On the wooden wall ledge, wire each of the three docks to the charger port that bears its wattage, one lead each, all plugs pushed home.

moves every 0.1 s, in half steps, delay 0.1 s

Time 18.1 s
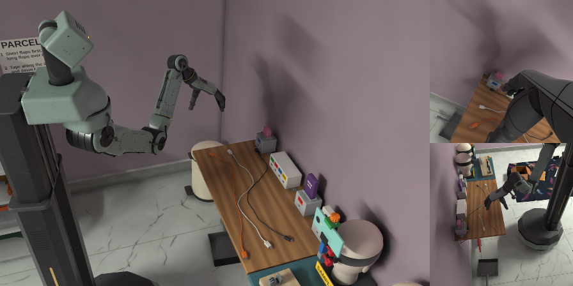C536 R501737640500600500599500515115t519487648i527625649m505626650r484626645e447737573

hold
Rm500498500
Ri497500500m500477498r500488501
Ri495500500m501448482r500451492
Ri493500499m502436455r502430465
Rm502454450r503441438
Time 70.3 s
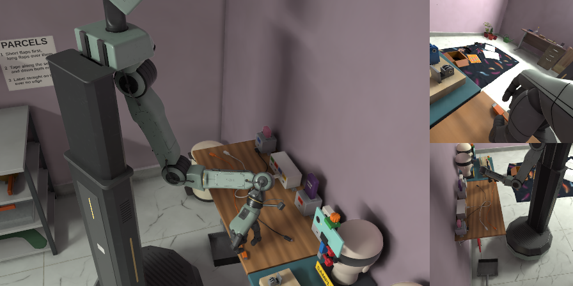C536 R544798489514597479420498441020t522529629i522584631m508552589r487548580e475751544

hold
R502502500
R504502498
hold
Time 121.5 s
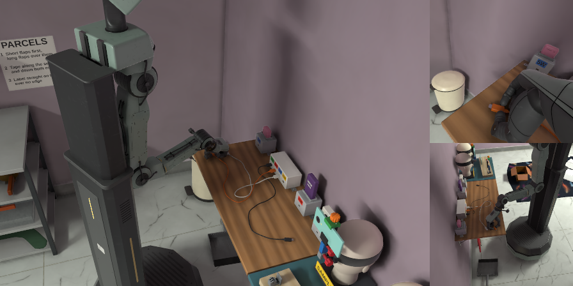C536 R511807637483595526581498559006t523537628i524570631m508553589r487549579e435756543

Rt499502499i500497498m500500499
Rt500505497i501495496m500500496r500500497
Rt500508496i501492494
Rm500500496r500500496
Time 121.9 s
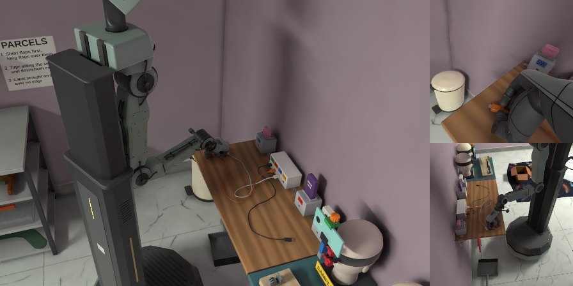C536 R511807637483595526581498559003t523538628i525568631m508553589r487549579e435756543

Rt501509497i502491496m500500496r500500497
Rm500500496r500500497
Rt500509497m500500496r500500497
Rm500500496r500501497
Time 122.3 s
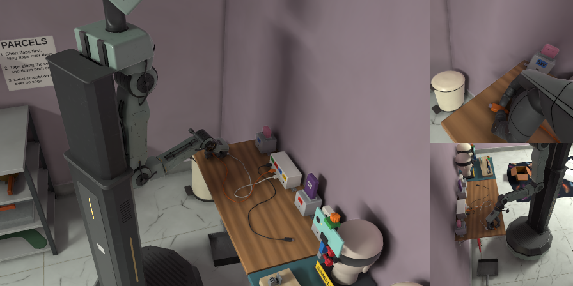C536 R511807637483595526580498559002t523539628i525567631m508553583r487549574e435756543

R500500500
R501484494i501491495m500500497r500501497
R503462488500502500500t500507498i501492496m500501497r500501497
R506436481500506500500t500504499i500495497r500501497
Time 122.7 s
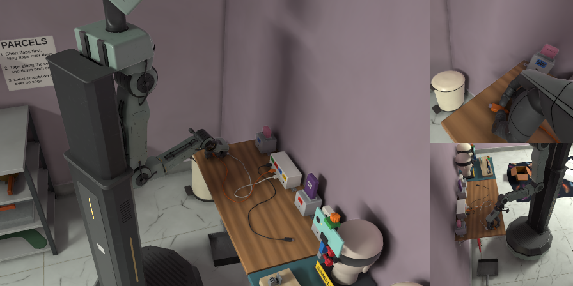C536 R511806636483595526581498559002t523539628i525567631m508553578r487550571e434756543

R507416473500508500500t500503499r500501498
R509406471500512500500t500504498
R512404469500518500500t500505498i501494497r500501499
R514408465500526502500t501507498
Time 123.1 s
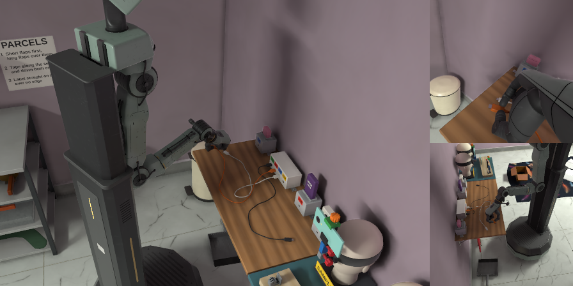C536 R513788631486595527584497554003t522539628i524567631m508554576r487551568e433755543

R517414458500534502500t501507497i502492496
R527426445500536500500t501508497i502491495
R536440434500536500500t501509496
R545460427498536500500
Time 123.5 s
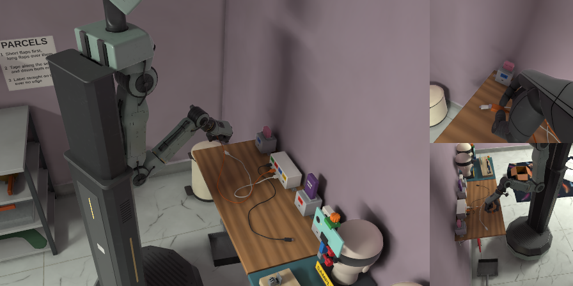C536 R516771623491595530593498536002t523539628i525567631m508554576r487552567e433755543

R550478421498536500500
R552490418498538500500
R554494416498538500500
R554496416498538500500
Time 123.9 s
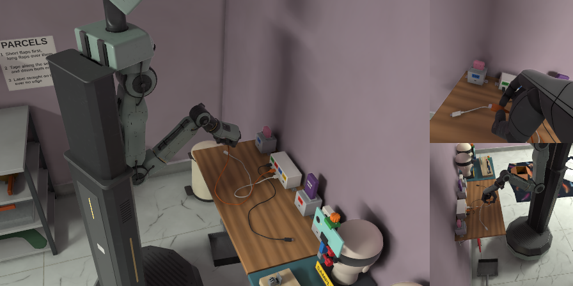C536 R528764604501595532600498505002t523539628i525567631m508554576r487552567e432756546

R554498416498538500500
R552498416498538498500
R552500416498536498500
R548502415498536500500
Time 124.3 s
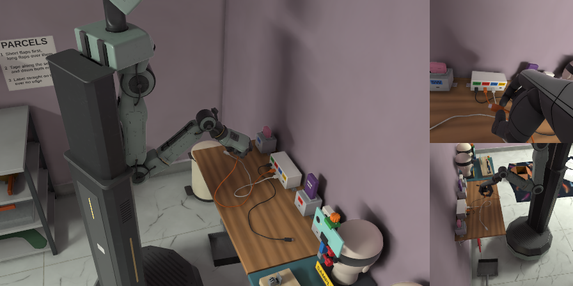C536 R539763588508595531598498480002t523539628i525567631m508554576r487552567e434756549

R547506413498538500500
R543512410498538498500
R539516410498538498500
R535518409498538500500
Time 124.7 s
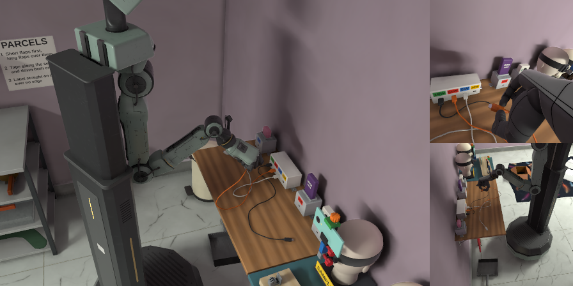C536 R550764566517595527587498451002t523539628i525567631m508554576r487552567e439756551

R533520409498538500500
R535528411498538500500
R538534416498538500500
R546546431496538500500
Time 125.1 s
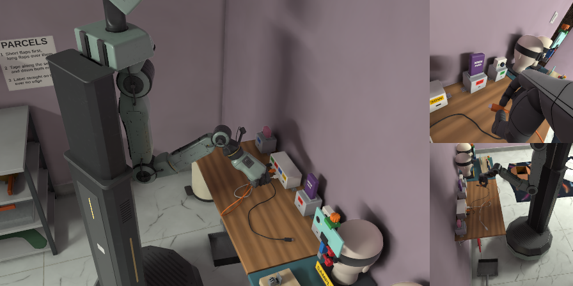C536 R558769546524595521570498429002t523539628i525567631m508554576r487552567e444756552

R556560452496538498500
R561570479498538498500
R562574501498538500500
R561574513498536500500
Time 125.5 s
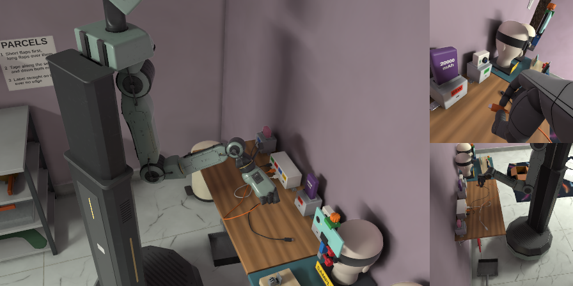C536 R568779535529595514551498414002t523539628i525567631m508554576r487552567e453756552

R558570519498534500500
R546558518498528500500
R535542514498520498500
R519522508500512498500
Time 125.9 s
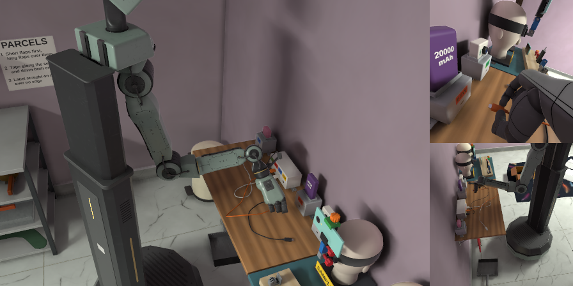C536 R582797538531595505524497403002t523539628i525567631m508554576r487552567e468753554

R505506505500504500500
Rt501507497
Rt501504499i501494497m500500499
Rt500503499i500495497
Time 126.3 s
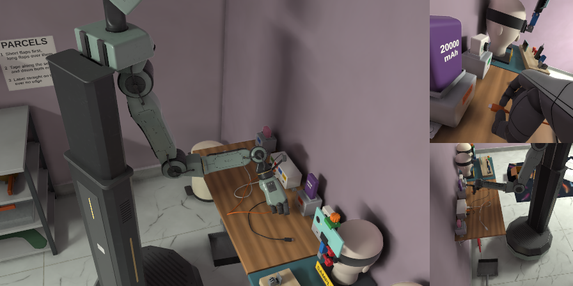C536 R585799539532595503519496402002t523539628i525567631m508554576r487552567e471752555

hold
hold
Rm500500501
hold
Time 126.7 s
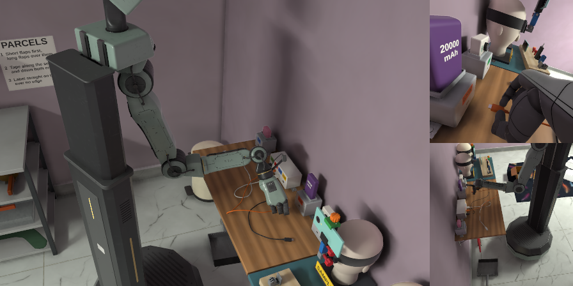C536 R585799539532595503519496402003t523538629i525567631m508554575r487552567e471753555

hold
R510502503
R527506511
R536508516500498500500
R534508516
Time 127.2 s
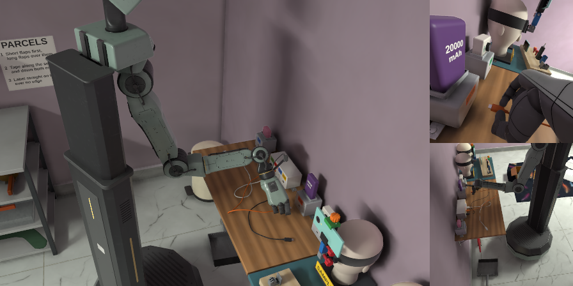C536 R587800540532595503519496402003t523538628i525567631m508554576r487552567e474752556

R527504511
R521500509
R511500505502500498500
hold
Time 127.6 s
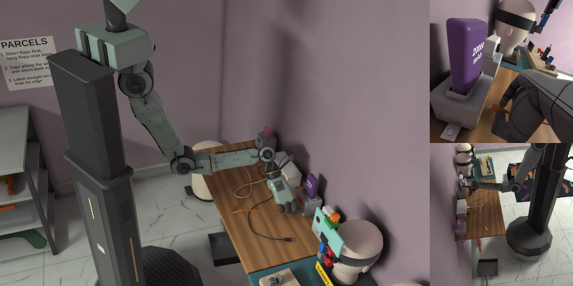C536 R594801542532595503520496402003t523538628i525567631m508554576r487552567e480749557

hold
R500500500
R502500500
R506498501500502500500
R506498501
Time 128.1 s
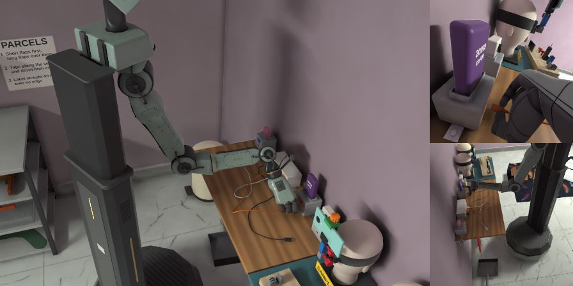C536 R594801543532595504520497402003t523538628i525567631m508554576r487552567e481749557

R504500502
R504500502
R504498502
R504498502t501504499i501495497
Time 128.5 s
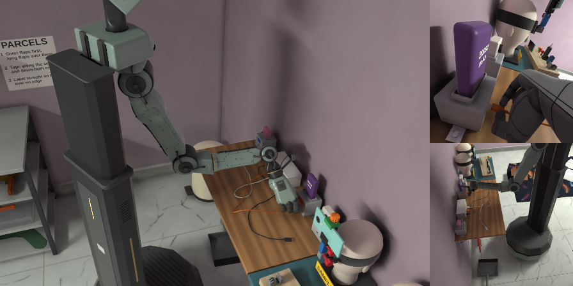C536 R596801543532595503519497402003t523539628i525567631m508554576r487552567e482749558

R506500501t501505498i501494496
Rt501506498i501493496
Rt501507498
Rt502508497i502492495
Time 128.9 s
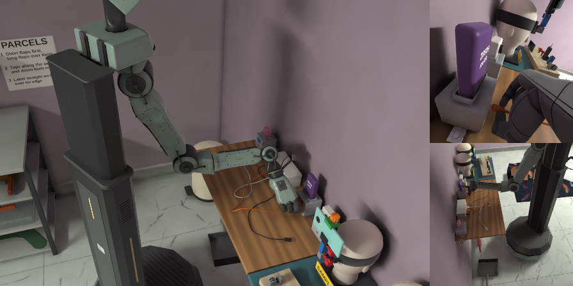C536 R596801543532595503519497402003t523539628i525567631m508554576r487552567e483749558

Rt502509497i502491495
hold
hold
R502500502
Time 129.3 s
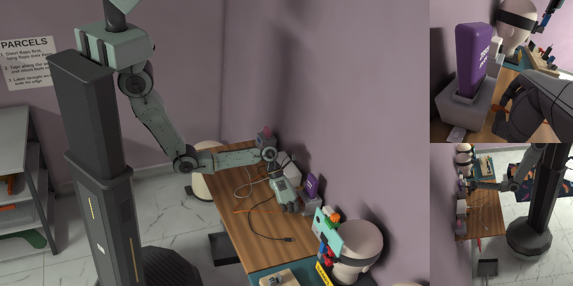C536 R596801543533595503519497402003t523539628i525567631m508554576r487552567e483749558

R500502502
R502502502
R504500502
R506500503
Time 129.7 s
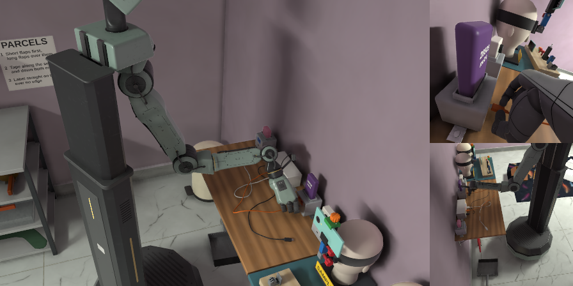C536 R596801543533594503519497402003t523539628i525567631m508554576r487552567e482749558

hold
hold
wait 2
Rt502514494i502486492r500500501
Rt502518492i503483489
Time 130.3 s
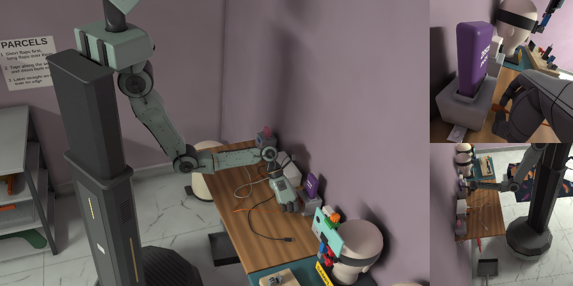C536 R596802543533595503519497402002t523539628i525567631m508554576r487552567e483749558

R508500503t503518492i503482489
R510500503t503518492i502481488
R510500503r500500499
R510500503t504519491
